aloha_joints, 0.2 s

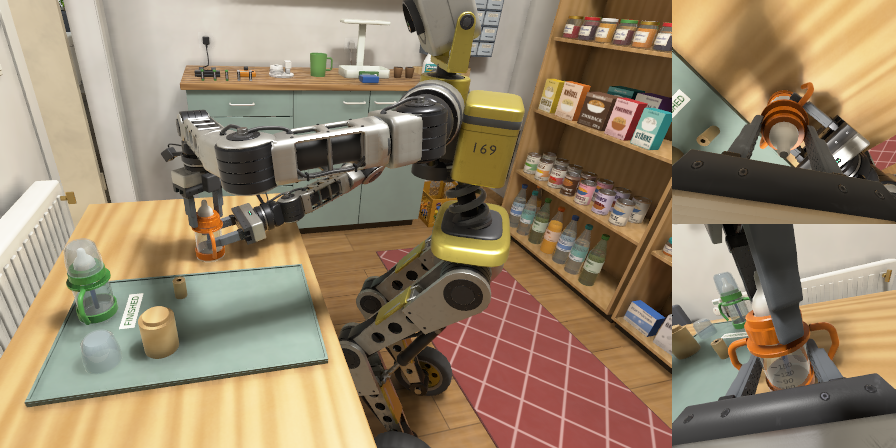R joints 37 -7 -74 65 -42 -21 -101, 493 241 772, 68 71 -18, 72 -69 0, 59. L joints 82 46 -88 88 -95 86 -157, 495 242 826, -1 0 -100, -33 -95 1, 57. Torso joints 330. Base. Camera -34 924 1279, 26 -83 -49, -94 -33 6
[1.439, 0.799, -1.540, 1.536, -1.653, 1.506, -2.735, 0.52, 0.649, -0.128, -1.292, 1.132, -0.738, -0.367, -1.763, 0.54, 0.330, 0.000, 0.000, 0.000]

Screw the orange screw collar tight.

[1.439, 0.801, -1.541, 1.542, -1.655, 1.504, -2.773, 0.37, 0.657, -0.119, -1.298, 1.134, -0.729, -0.344, -1.764, 0.38, 0.330, 0.000, 0.000, 0.000]
